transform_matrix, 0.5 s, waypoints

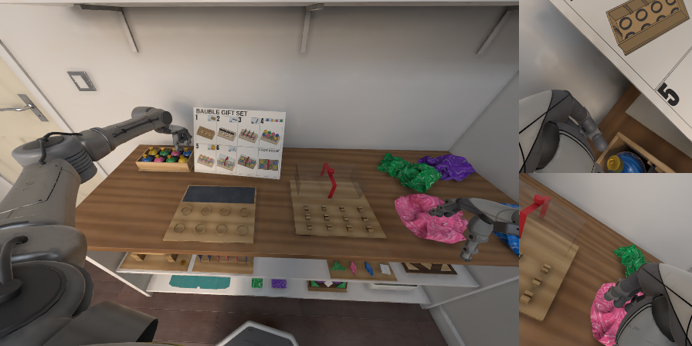R 478 -400 959, 0 0 -100, 100 0 0, 104, tips 9 -10 133, 25 112 135, 6 113 135, -11 113 131. L 764 570 877, 0 0 -100, -98 20 0, 13, tips 16 -30 122, 18 -72 124, 7 -47 80, -11 -44 71. Base. Head 14 42. Camera 136 20 1373, 72 18 -67, 24 -97 0
right matrix: 0.000 1.000 -0.002 0.478 1.000 0.000 -0.002 -0.400 -0.002 -0.002 -1.000 0.959; gripper: 0.104; thumb: 0.009 -0.010 0.133; index: 0.025 0.112 0.135; middle: 0.006 0.113 0.135; ring: -0.011 0.113 0.131
left matrix: -0.196 -0.981 0.003 0.764 -0.981 0.196 -0.004 0.570 0.003 -0.004 -1.000 0.877; gripper: 0.013; thumb: 0.016 -0.030 0.122; index: 0.018 -0.072 0.124; middle: 0.007 -0.047 0.080; ring: -0.011 -0.044 0.071
base: 0.000 0.000 0.000
head: 0.244 0.733

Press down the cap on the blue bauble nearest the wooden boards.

right matrix: 0.000 1.000 -0.003 0.478 1.000 0.000 -0.002 -0.400 -0.002 -0.003 -1.000 0.959
left matrix: -0.195 -0.981 0.004 0.765 -0.981 0.195 -0.003 0.569 0.002 -0.005 -1.000 0.857; gripper: 0.002; thumb: 0.018 -0.038 0.122; index: 0.019 -0.063 0.124; ring: -0.010 -0.044 0.071
